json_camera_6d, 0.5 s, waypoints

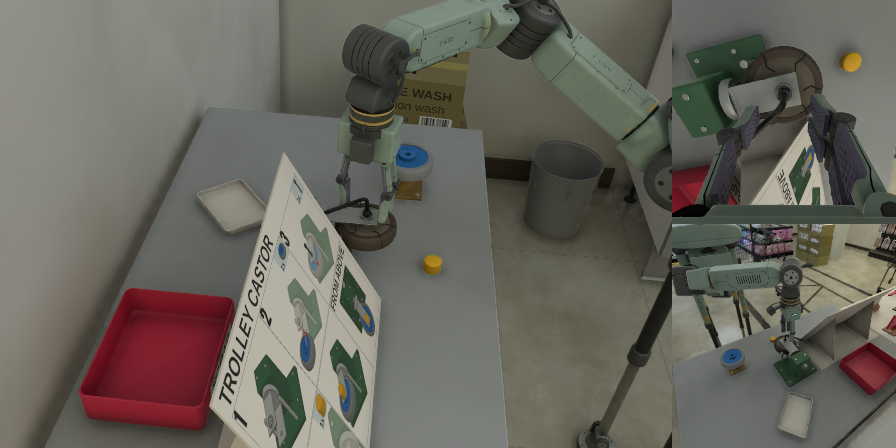R 45 -36 1142, -3 78 63, 94 23 -24, 53. Base. Camera 1653, 3 -77 -63
{"arm": {"position": [0.045, -0.036, 1.142], "rotation": [0.334, -0.584, 0.740, 0.942, 0.234, -0.241], "gripper": 0.053}, "base": [0.000, 0.000, 0.000]}

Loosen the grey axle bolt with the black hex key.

{"arm": {"position": [0.060, -0.037, 1.144], "rotation": [-0.620, -0.508, 0.598, 0.784, -0.371, 0.498], "gripper": 0.000}, "base": [0.000, 0.000, 0.000]}
